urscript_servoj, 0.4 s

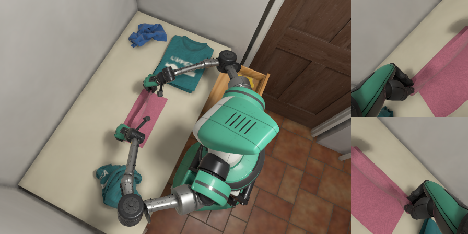R joints 63 56 -55 116 52 -74 41, 526 -172 896, -4 0 -100, 98 22 -3, 0, tips 16 41 124, 22 49 125, 3 48 126, -13 47 121, -27 49 109. L joints 121 44 -121 117 61 -57 75, 516 110 897, -3 2 -100, -99 14 3, 0, tips 14 -44 124, 22 -52 126, 4 -46 125, -12 -47 122, -28 -49 109. Torso joints 216. Base. Camera 135 352 2187, 15 -32 -93, -89 -45 2
servoj([1.0969, 0.9725, -0.9590, 2.0217, 0.9040, -1.2947, 0.7138]) # right
rq_move(255) # right
set_thumb([0.016, 0.041, 0.124]) # right
set_index([0.022, 0.049, 0.125]) # right
set_middle([0.003, 0.048, 0.126]) # right
set_ring([-0.013, 0.047, 0.121]) # right
set_little([-0.027, 0.049, 0.109]) # right
servoj([2.1194, 0.7734, -2.1076, 2.0384, 1.0719, -0.9950, 1.3169]) # left
rq_move(255) # left
set_thumb([0.014, -0.044, 0.124]) # left
set_index([0.022, -0.052, 0.126]) # left
set_middle([0.004, -0.046, 0.125]) # left
set_ring([-0.012, -0.047, 0.122]) # left
set_little([-0.028, -0.049, 0.109]) # left
set_torso([0.216])
set_base([0.000, 0.000, 0.0000])

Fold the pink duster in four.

servoj([1.0153, 1.0306, -0.9798, 2.0988, 0.8910, -1.2830, 0.7584]) # right
set_thumb([0.020, 0.077, 0.104]) # right
set_index([0.018, 0.026, 0.113]) # right
set_middle([0.006, 0.036, 0.119]) # right
servoj([2.0636, 0.7854, -2.1301, 2.1209, 1.0106, -1.0230, 1.3993]) # left
set_thumb([0.020, -0.080, 0.103]) # left
set_index([0.018, -0.028, 0.115]) # left
set_middle([0.005, -0.036, 0.120]) # left
set_ring([-0.012, -0.048, 0.122]) # left
set_base([0.000, 0.000, 0.0005])
